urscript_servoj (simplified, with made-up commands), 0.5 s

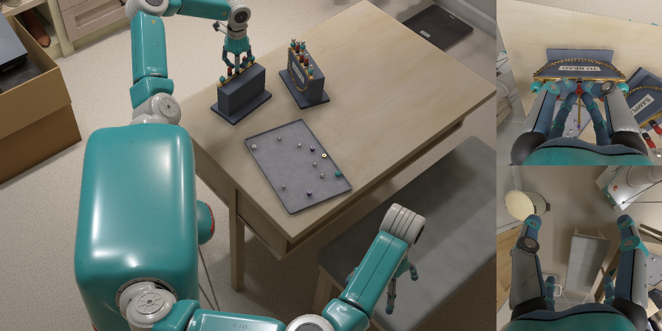R joints 98 46 -71 76 -78 99 142, 528 -178 301, 0 0 -100, 0 100 0, 126, tips 0 -73 123, 72 0 123, 0 72 123, -72 0 123. L joints 53 118 -81 92 -65 65 70, 271 676 160, 0 -1 -100, 4 100 -1, 13, tips 0 13 123, 13 0 123, 0 -14 123, -13 0 123. Torso joints 447. Base. Camera 173 -791 1514, 6 61 -79, 100 -8 1
right: servoj([1.7079, 0.8058, -1.2442, 1.3293, -1.3614, 1.7349, 2.4752])
right: rq_move(0)
right: set_thumb([0.000, -0.073, 0.123])
right: set_index([0.072, 0.000, 0.123])
right: set_middle([0.000, 0.072, 0.123])
right: set_ring([-0.072, 0.000, 0.123])
left: servoj([0.9269, 2.0547, -1.4148, 1.6095, -1.1263, 1.1380, 1.2201])
left: rq_move(228)
left: set_thumb([0.000, 0.013, 0.123])
left: set_index([0.013, 0.000, 0.123])
left: set_middle([0.000, -0.014, 0.123])
left: set_ring([-0.013, 0.000, 0.123])
set_torso([0.447])
set_base([0.000, 0.000, 0.0000])

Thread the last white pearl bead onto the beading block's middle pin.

right: servoj([1.7079, 0.8061, -1.2441, 1.3282, -1.3613, 1.7351, 2.4739])
left: servoj([1.0609, 2.1245, -1.3304, 1.6514, -1.1504, 1.3468, 1.2473])
left: rq_move(200)
left: set_thumb([0.000, 0.021, 0.123])
left: set_index([0.020, 0.000, 0.123])
left: set_middle([0.000, -0.020, 0.123])
left: set_ring([-0.021, 0.000, 0.123])
set_base([0.000, 0.000, -0.0003])
